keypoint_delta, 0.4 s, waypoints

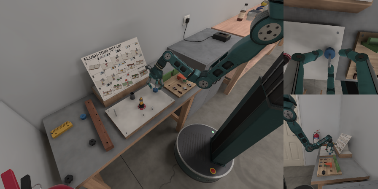R 73 650 701, -1 100 -1, 97 1 25, 51, tips 0 -34 152, 29 17 152, -29 17 152. Base. Camera 709, -3 72 69, 100 5 0

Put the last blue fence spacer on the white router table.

R542444578494501508506501491t500500500i501501500m499501500 B500500500
